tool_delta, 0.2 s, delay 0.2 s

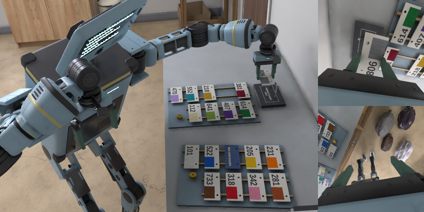R -244 725 861, 0 100 0, -72 0 -70, 110. L 397 972 1482, 1 100 0, -100 1 0, 55. Base. Camera 1088, -5 59 80, 100 9 0

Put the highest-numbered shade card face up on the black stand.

L500483506500500500493
